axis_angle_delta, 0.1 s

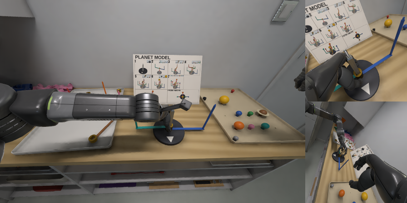R 433 -467 1044, 16 27 -95, 47 82 31, 42, tips 15 18 124, 24 75 125, 6 75 125, -10 40 66, -21 39 60. L 535 -125 815, -7 -35 -93, -97 23 -1, 42, tips 15 -19 124, 24 -76 126, 6 -76 125, -10 -41 64, -22 -40 57. Base. Head -6 20. Camera 244 -12 1175, 79 -9 -61, -9 -100 3

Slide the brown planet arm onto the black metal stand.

right position: 0.0 0.0 0.0; gripper: 4.2; thumb: 0.0 0.0 0.0; index: 0.0 0.0 0.0; middle: 0.0 0.0 0.0; ring: 0.0 0.0 0.1; little: 0.0 0.0 0.0
left position: 0.1 0.0 4.0; rotation: -0.08 -0.95 -0.31 0.1; gripper: 4.3; thumb: 0.0 0.0 0.0; index: 0.0 0.0 0.0; middle: -0.1 0.0 0.0; ring: 0.0 0.0 0.1; little: 0.0 0.0 0.1
base: 0.0 0.0 0.0
